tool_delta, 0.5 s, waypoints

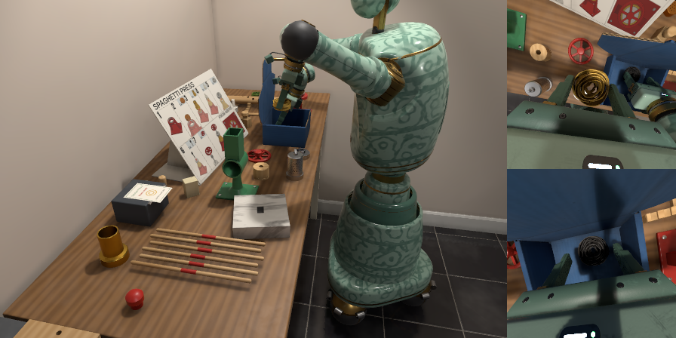R 92 593 1415, -40 91 9, 22 0 98, 77. L 84 454 1242, -28 96 7, 22 0 98, 64. Base. Camera 659, -2 50 86, 100 3 0

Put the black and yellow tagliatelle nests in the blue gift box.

R536543399501490496500 L483560514500500500499 B500500500
